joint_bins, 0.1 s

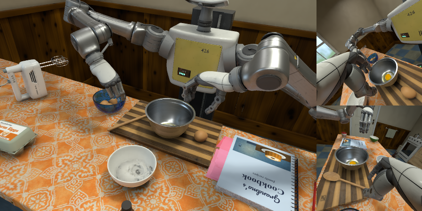R joints 87 87 -72 130 123 -49 5, 481 -190 146, -29 17 -94, 55 83 -2, 17, tips 15 27 134, 17 74 135, 7 47 80, -11 44 71. L joints 65 61 -26 114 130 -79 -32, 507 125 225, -7 -27 -96, 25 93 -28, 52, tips 13 -17 134, 25 -85 136, 7 -84 135, -11 -85 131. Torso joints 579. Camera 1087 225 579, -77 -32 -55, -42 91 6

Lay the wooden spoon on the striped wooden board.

129 129 127 128 129 128 127 42 128 128 128 128 128 128 128 128 128 128 128 128 128 129 125 129 128 130 126 128 128 128 128 128 128 128 128 128 128 128 128 128 131
